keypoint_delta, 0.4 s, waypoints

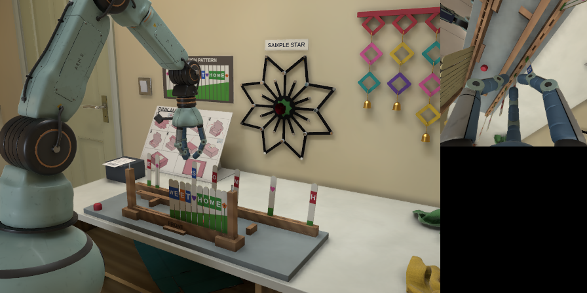R -101 320 1206, 2 100 -3, 56 1 83, 18, tips 0 -17 146, 14 8 147, -15 9 147. Base. Camera 522, 0 24 97, 100 2 0

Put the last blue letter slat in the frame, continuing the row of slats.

R515541539492500502498500509t500500500i500500500m500500500 B500500500
